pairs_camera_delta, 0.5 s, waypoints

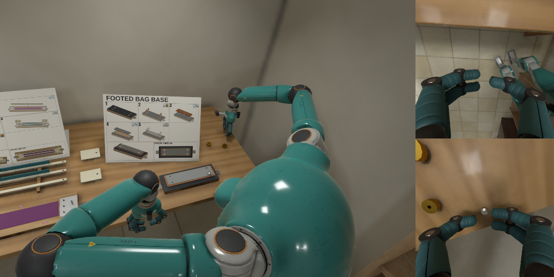R 103 -37 1384, -13 73 67, -6 -68 73, 22, tips 0 -22 129, 12 18 130, -12 18 130. L -204 295 867, -14 73 66, 91 -17 37, 14, tips 0 16 129, 12 -15 131, -12 -15 131. Base. Camera 1700, 14 -74 -66

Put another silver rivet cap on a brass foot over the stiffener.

R: position x=-3 y=+24 z=+17 grip=-1 thumb thumb_x=+0 thumb_y=+2 thumb_z=+1 index index_x=+0 index_y=+1 index_z=+1 middle middle_x=+0 middle_y=+2 middle_z=+1 | L: position x=+0 y=+0 z=+0 grip=+1 thumb thumb_x=+0 thumb_y=+0 thumb_z=+0 index index_x=+0 index_y=+0 index_z=+0 middle middle_x=+0 middle_y=+0 middle_z=+0 | base forward=+0 left=+0 turn_left=+0.0
